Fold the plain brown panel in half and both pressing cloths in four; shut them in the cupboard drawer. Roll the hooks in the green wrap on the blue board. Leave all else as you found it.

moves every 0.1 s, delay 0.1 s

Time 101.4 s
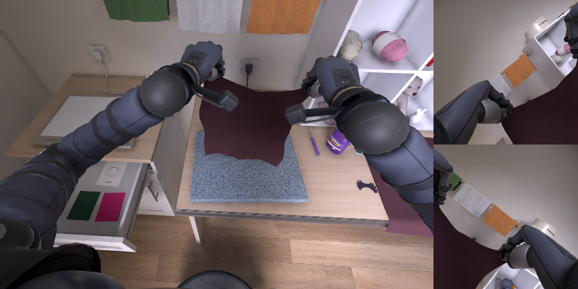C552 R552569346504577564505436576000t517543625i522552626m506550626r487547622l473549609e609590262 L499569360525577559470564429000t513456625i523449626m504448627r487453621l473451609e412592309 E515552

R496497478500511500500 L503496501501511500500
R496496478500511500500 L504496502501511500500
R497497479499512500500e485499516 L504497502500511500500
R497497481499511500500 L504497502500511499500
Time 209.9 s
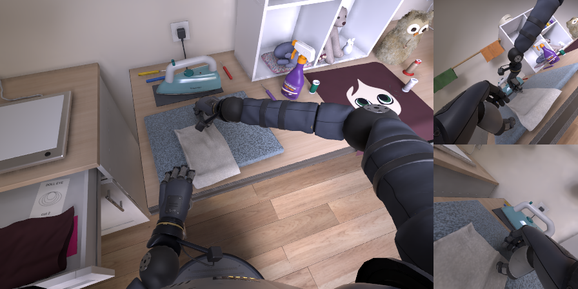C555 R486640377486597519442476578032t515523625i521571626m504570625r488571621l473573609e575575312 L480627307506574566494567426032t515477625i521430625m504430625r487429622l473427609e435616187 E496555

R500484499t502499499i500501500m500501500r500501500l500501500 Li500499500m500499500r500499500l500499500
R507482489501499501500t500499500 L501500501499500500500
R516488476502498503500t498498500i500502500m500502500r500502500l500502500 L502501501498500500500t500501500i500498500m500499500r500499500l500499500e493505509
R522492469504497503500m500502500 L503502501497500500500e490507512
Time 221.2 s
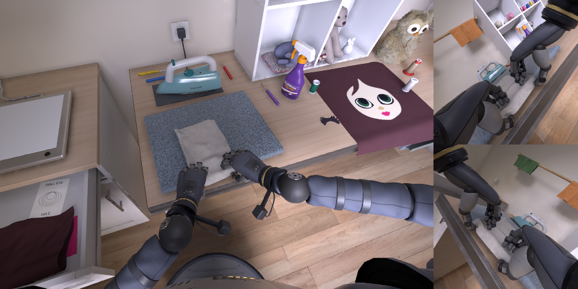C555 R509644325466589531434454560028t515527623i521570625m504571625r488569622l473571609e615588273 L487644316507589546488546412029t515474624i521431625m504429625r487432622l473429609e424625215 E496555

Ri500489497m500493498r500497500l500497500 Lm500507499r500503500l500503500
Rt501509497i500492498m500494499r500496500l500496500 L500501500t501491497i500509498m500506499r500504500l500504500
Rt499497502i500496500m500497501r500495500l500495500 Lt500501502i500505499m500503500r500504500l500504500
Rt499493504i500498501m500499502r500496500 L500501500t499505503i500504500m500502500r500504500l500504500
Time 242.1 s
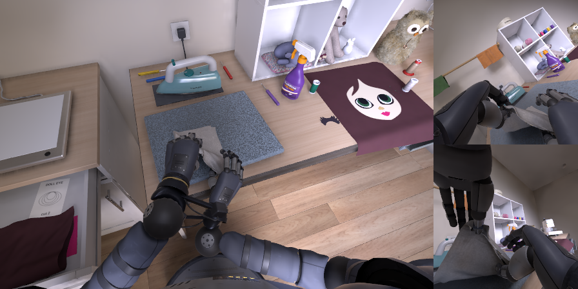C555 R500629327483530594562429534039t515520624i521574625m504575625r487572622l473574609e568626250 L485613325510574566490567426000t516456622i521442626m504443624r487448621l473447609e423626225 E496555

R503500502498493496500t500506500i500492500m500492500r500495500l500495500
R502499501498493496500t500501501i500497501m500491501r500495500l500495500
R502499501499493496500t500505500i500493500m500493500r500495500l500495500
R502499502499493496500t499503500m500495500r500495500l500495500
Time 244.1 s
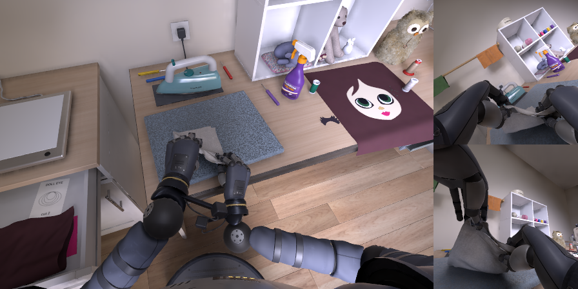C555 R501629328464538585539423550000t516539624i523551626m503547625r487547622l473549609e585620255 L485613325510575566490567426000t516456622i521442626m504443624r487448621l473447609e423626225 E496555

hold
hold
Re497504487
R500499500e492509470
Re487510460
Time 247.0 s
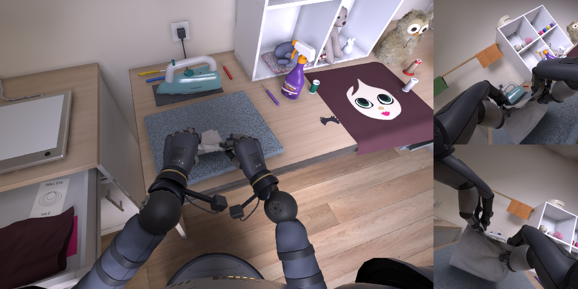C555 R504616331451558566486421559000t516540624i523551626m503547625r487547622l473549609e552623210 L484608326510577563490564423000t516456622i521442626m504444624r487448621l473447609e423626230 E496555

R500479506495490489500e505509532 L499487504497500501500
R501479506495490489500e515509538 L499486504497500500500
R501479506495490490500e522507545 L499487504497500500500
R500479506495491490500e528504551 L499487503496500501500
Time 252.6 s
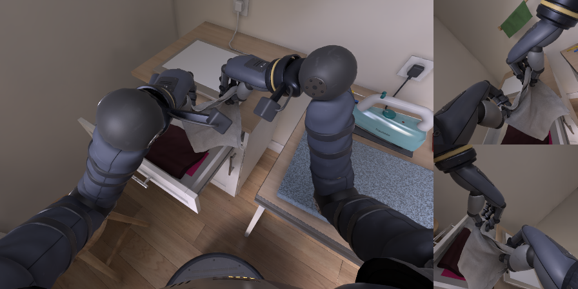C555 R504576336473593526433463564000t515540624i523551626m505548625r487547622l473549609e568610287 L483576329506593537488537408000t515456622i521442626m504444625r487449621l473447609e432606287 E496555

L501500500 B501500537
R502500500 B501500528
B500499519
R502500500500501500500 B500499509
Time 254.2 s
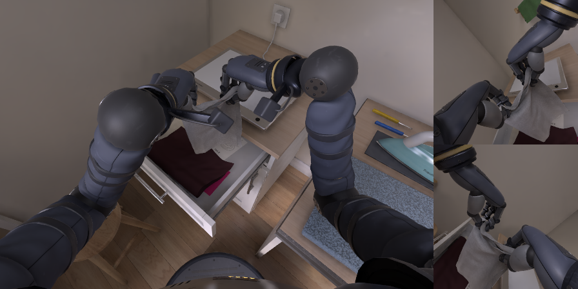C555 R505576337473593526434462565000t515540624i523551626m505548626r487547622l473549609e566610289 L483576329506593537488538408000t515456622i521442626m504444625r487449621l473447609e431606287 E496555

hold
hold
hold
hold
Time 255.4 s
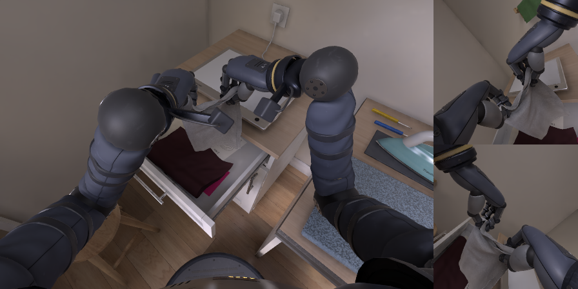C555 R505577336473593526434463565000t515540624i523551626m505548626r487547622l473549609e566610288 L483576329506593537488537408000t515456622i521442626m504444625r487449621l473447609e431606286 E496555

hold
hold
hold
hold
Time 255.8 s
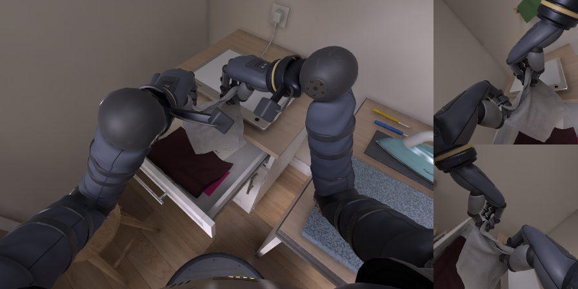C555 R505577336473593526434463565000t515540624i523551626m505548626r487547622l473549609e566610288 L483576329506593537488537408000t515456622i521442626m504444625r487449621l473447609e431606286 E496555

hold
hold
hold
hold
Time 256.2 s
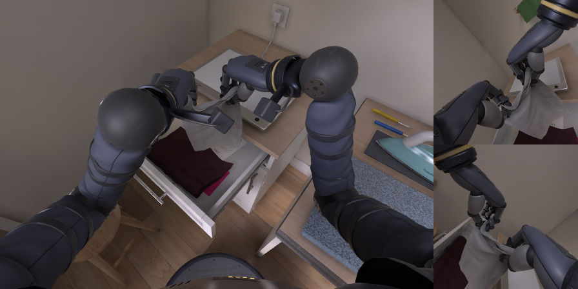C555 R505577336473593526434463565000t515540624i523551626m505548626r487547622l473549609e566610288 L483576329506593537488537408000t515456622i521442626m504444625r487449621l473447609e431606286 E496555

hold
hold
hold
hold
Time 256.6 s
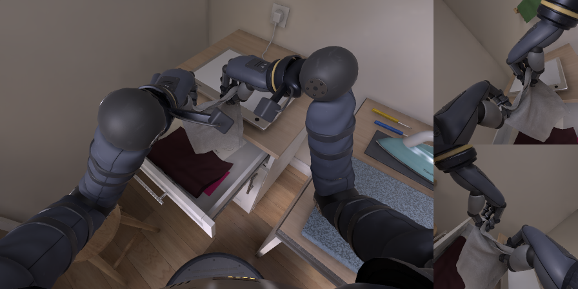C555 R505577336473593526434463565000t515540624i523551626m505548626r487547622l473549609e566610288 L483576329506593537488537408000t515456622i521442626m504444625r487449621l473447609e431606286 E496555

hold
hold
hold
hold
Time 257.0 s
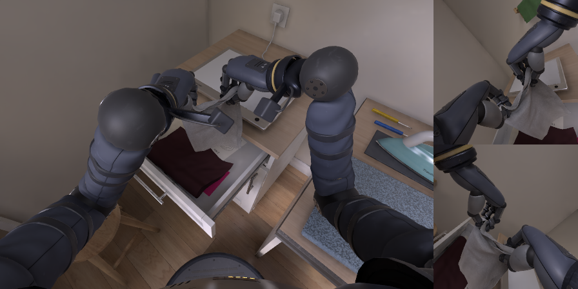C555 R505577336473593526434463565000t515540624i523551626m505548626r487547622l473549609e566610288 L483576329506593537488537408000t515456622i521442626m504444625r487449621l473447609e431606286 E496555

hold
hold
hold
hold
hold
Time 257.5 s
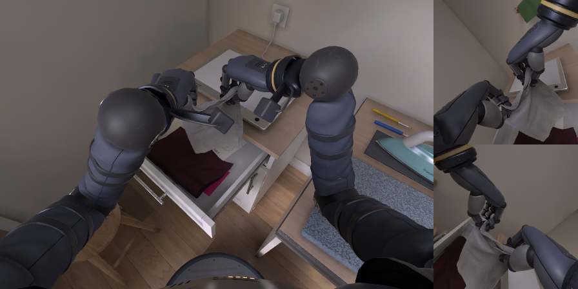C555 R505577336473593526434463565000t515540624i523551626m505548626r487547622l473549609e566610288 L483576329506593537488537408000t515456622i521442626m504444625r487449621l473447609e431606286 E496555

hold
hold
R499500501500501500500 L499500502500501500500
R495503508501506500500e503498501 L493503513501506500500e475497497
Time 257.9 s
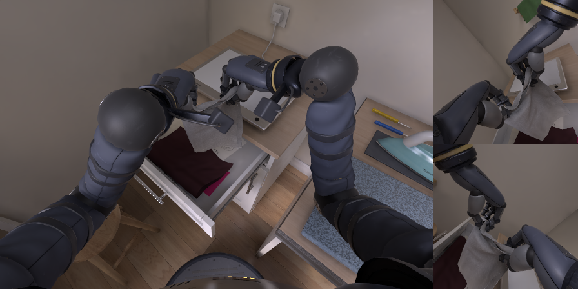C555 R505577336473593526434463565000t515540624i523551626m505548626r487547622l473549609e566610288 L483576329506593537487537408000t515456622i521442626m504444625r487449621l473447609e431606286 E496555

R489507516501511501500e505497503 L487507526501512500500e458496492
R485509520501513501500e499498503 L483509532501514499500e459498487
R485509521501513501500e496498504 L482509533502515499500e467500485
R486509520502513501500e497496506 L484508533502515500500
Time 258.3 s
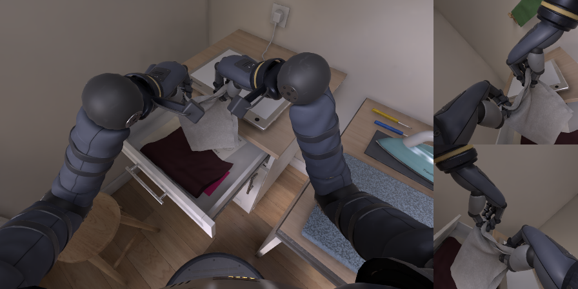C555 R500580343477592531445461574000t515540624i523551626m505548625r487547622l473549609e567609289 L479579340512592537473539412000t515456622i521442626m504444625r487449621l473447609e418604283 E496555

R487509520502514501500e499494508 L485508533502515500500
R487510521501515502500e495493508 L485509535501516499500
R485512522500516502500e492492509 L485511536501517499500
R484513522500517502500e491490513 L485512537501518499500
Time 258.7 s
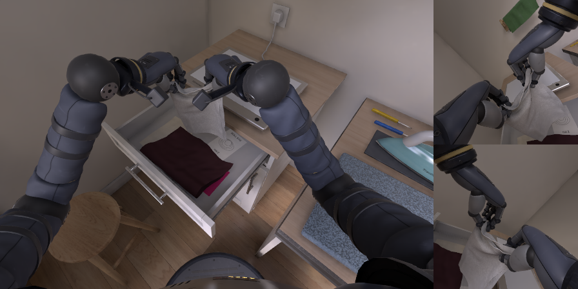C555 R494584353482591537463459584000t516540624i523551626m505548625r487547622l473549609e565607293 L472583354520592534453540421000t515456622i521442626m504444625r487449621l473447609e408603280 E496555

R484512522500517502500e492486516 L486512537501518499500
R485512522499517503500e490483517 L487511538500517499500
R486513522499517503500e484487513 L488511536500516500500
R487515519500515502500e479496506 L490513531501514500500
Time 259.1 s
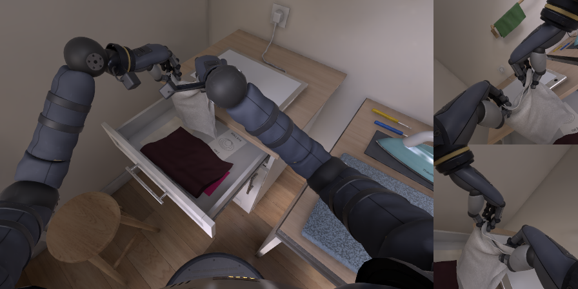C555 R488589363489591539487459590000t516540624i523551626m505548625r487547622l473549609e561601299 L467588370529592528435540436000t515456622i521442626m504444625r487449621l473447609e404597283 E496555

R487517515500513502500e478502500 L491515526501512499500
R488518513500512502500 L492517523501510500500
R488518513501512502500 L492517522501510500500
R488518514501511503500 L493517522500510500500
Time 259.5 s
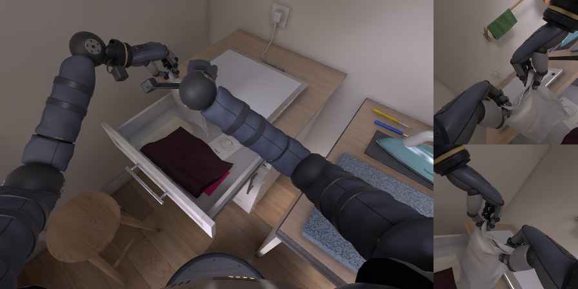C555 R483597370494591541506460591000t516540624i523551626m505548625r487547622l473549609e552600300 L464595381534591523425541448000t516456622i521442626m504444625r487449621l473447609e407592290 E496555

R489518513500511503500 L493516521500509500500
R492516509500508502500 L495515514500506501500
R496512504500504502500 L497512507
R498510501501502502500e500500500 L499511503
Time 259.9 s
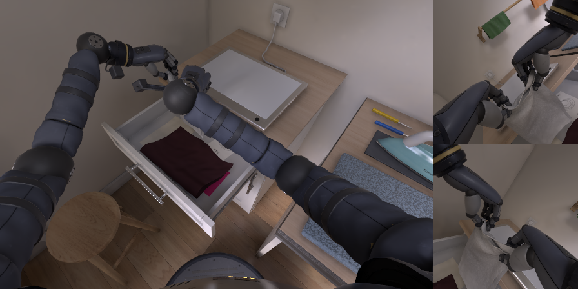C555 R479604374497591542519460589000t516540624i523551626m505548625r487547622l473549609e544601298 L461602388536591518419540457000t516456622i521442626m504444625r487449621l473447609e413587296 E496555

R498510501501502501500e502498502 L500510503501500500500
R499511502500502501500e502497503 L499511504501501500500
R499510502500502502500e502498502 L498510504
R499506501e501499501 L499506502
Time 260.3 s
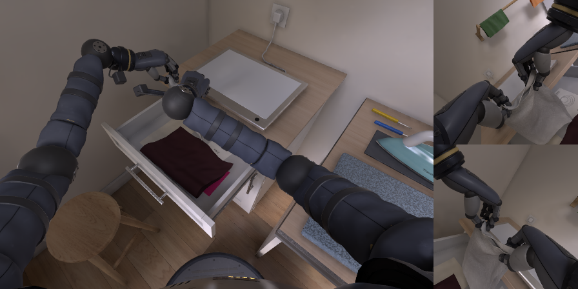C555 R478609375496591542523460589000t516540624i523551626m505548625r487547622l473549609e544601299 L461606390536591519419541458000t516456622i521442626m504444625r487449621l473447609e415587297 E496555

hold
hold
hold
hold
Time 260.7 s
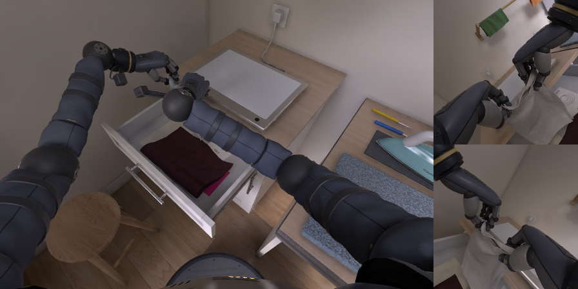C555 R478610375496590543524460588000t516540624i523551626m505548625r487547622l473549609e544600299 L461607390536591519419541458000t516456622i521442626m504444625r487449621l473447609e415587297 E496555

hold
hold
hold
hold
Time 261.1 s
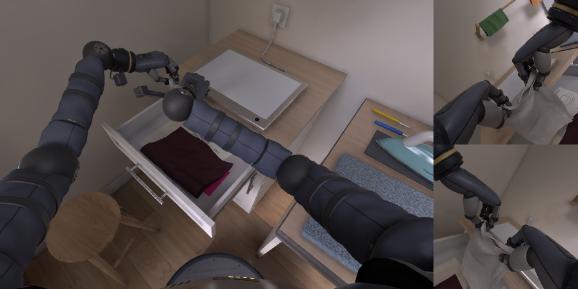C555 R478610375496590543524460588000t516540624i523551626m505548625r487547622l473549609e544600299 L461607390536591519419541458000t516456622i521442626m504444625r487449621l473447609e415587297 E496555

hold
hold
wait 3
R499504498 L499504499
R498508496501501500500 L498509497500500499500
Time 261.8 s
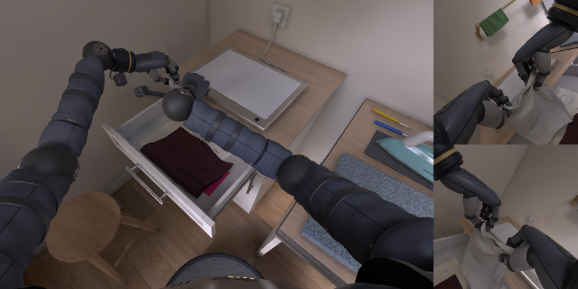C555 R478610375496590542524460588000t516540624i523551626m505548625r487547622l473549609e544600299 L461607390536591519419541458000t516456622i521442626m504444625r487449621l473447609e415587297 E496555

R497510496 L497512496
R496509495501500500500 L496511495501500499500
R494508491502500499500 L493509492501500498500
R491507488e498500500 L490507488501500498500
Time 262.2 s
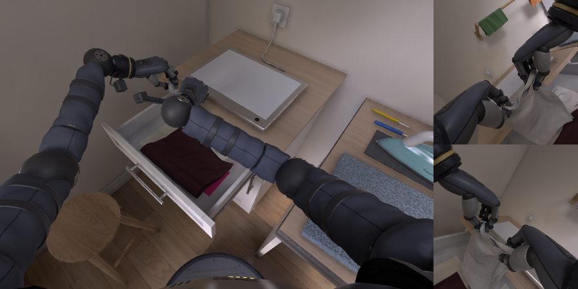C555 R477613374496590544525459588000t516540624i523551626m505548625r487547622l473549609e544602297 L460612388537591519419542458000t516456622i521442626m504444625r487449621l473447609e414590295 E496555

R488505486502500500500e499495504 L488506486501500498500
R488506486503500500500e500494506 L488507487501500498500
R489510486e499495505 L489511487
R490514487500500501500e498496504 L489514487
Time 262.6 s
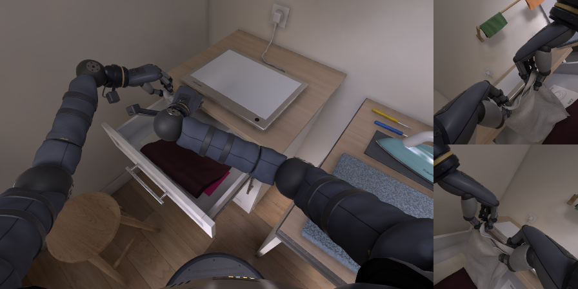C555 R472616369497588547524455586000t516540624i523551626m505548625r487547622l473549609e543601298 L455615383540589521421545459000t516456622i521442626m504444625r487449621l473447609e410595289 E496555

R489515487e497496503 L489515487500499500500
R489516486500500501500e496496503 L489516486
R489517486499500502500e496496502 L488517486499499501500
R489519487497500503500e496496502 L489519487498499502500
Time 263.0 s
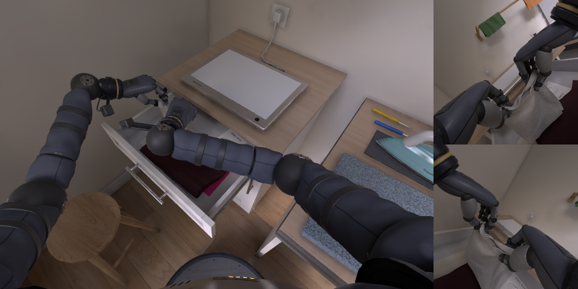C555 R467623363496588547525455586000t516540624i523551626m505548625r487547622l473549609e542599300 L450621377540589521421545458000t516456622i521442626m504444625r487449621l473447609e407599282 E496555

R489520487497499503500e496497502 L490520488498498503500
R490520487497499503500e496497502 L490520488498498504500
R492518489496499503500e497496503 L491518489498499504500
R494515492496499503500e498494504 L493515491498499504500
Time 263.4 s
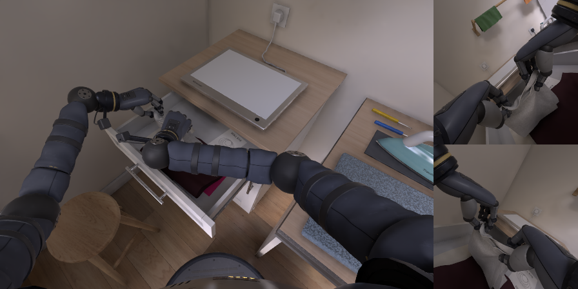C555 R462631357492589544526459588000t516540624i523551626m505548625r487547622l473549609e540598300 L446629372536591520421541455000t516456622i521442626m504444625r487449621l473447609e404603276 E496555

R494515493496499503500e499495504 L494515493498499504500
R494515493496499504500e499499501 L495514494498498504500
R495515493496499504500 L495515493498498504500
R495513493496499503500 L494513493498499504500
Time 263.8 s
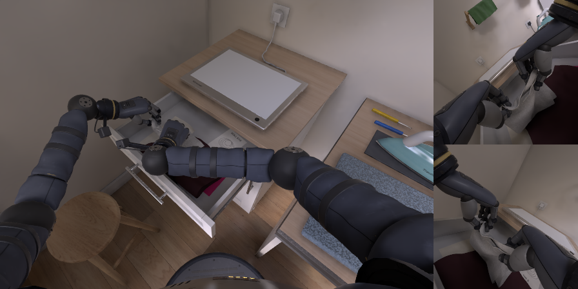C555 R459639353486591538527467590000t516540624i523551626m505548625r487547622l473549609e539597301 L442637368529594517419534452000t516456622i521442626m504444625r487449621l473447609e402604272 E496555

R497508496 L496508496
R499503498
hold
hold
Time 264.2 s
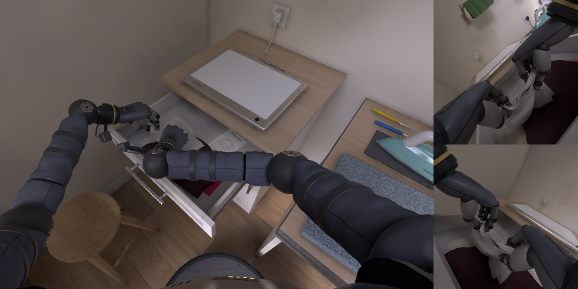C555 R458642352484592535527470591000t516540624i523552626m505548625r487547622l473549609e539598300 L441640367527595516419531451000t516456622i521442626m504444625r487449621l473447609e401605272 E496555

hold
R501499500499500501500 L501499501499499501500
R504500504497499503500 L505500504498499503500
R507501507494498505500 L509501508497500506500
R509501508493498506500 L512501511496500507500
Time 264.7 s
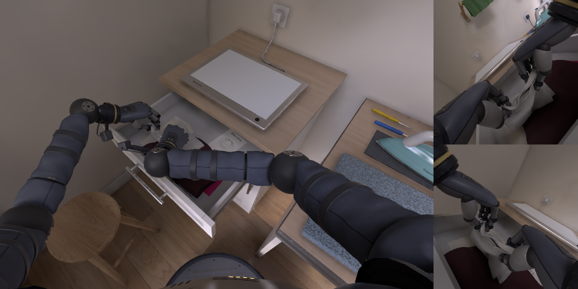C555 R459642353482593533527472592000t516540624i523552626m505548625r487547622l473549609e540598300 L442640367525596515418529450000t516456622i521442626m504444625r487449621l473447609e402604273 E496555

R510501509493498507500 L512501511495500508500
R510501508493498507500 L511501511495500508500
R509502508493498507500 L511501511496500508500
R511506509492498508500 L514505512496500508500
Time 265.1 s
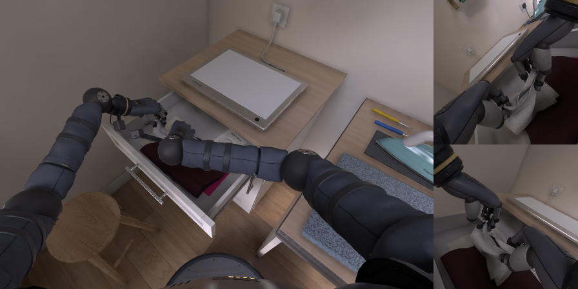C555 R462643356473593523526484595000t516540624i523552626m505548625r487547622l473549609e547598301 L446641371514599508416516449000t516456622i521443626m504444625r487449621l473447609e405601280 E496555

R513510509492497509500 L516510513495500509500
R514511509491496510500 L517513514494500510500
R513511510491496510500e521499500 L517512514494500510500
R511512508493497509500e517499500 L514513511495500509500
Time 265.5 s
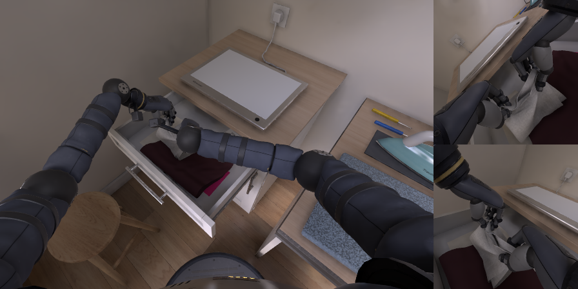C555 R467647360458590508523501597000t516541624i523552626m505548626r487547622l473549609e558599301 L453645377499600499414499448000t516456622i521443626m504444625r487449621l473447609e416594292 E496555

R510513507495497507500 L512514509496500508500
R509514506495497506500 L511515509497500506500
R508514506495497506500 L511514510497500506500
R507514504495496506500 L509515508497500506500
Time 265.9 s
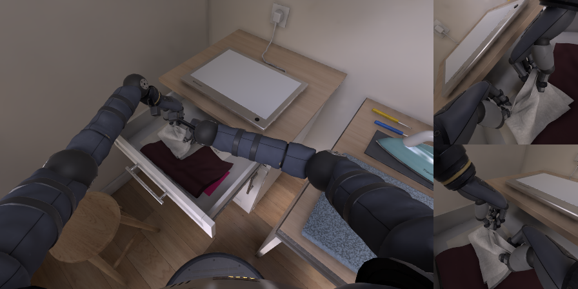C555 R470651363450587500518510598000t516541624i523552626m505548626r487547622l473549609e561599301 L457650381490599493415488449000t516456622i521443626m504445625r487449621l473447609e425590298 E496555

R506513503496496505500 L507514506498500505500
R505511503497497504500 L505513505498500505500
R504510502497497504500 L504511504499500504500
R503507501497498503500 L503506502499500503500e530472511
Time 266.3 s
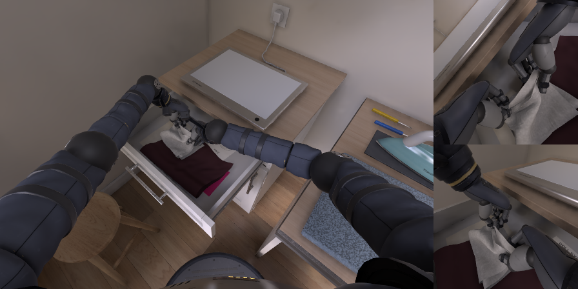C555 R473657364443582492512518598000t516541624i523552626m505548626r487547622l473549609e564599300 L461657383482598488417478450000t516456622i521443625m504445624r487449621l473447609e441580306 E496555

R502504500 Le518482506
L500500500
L499500500
hold
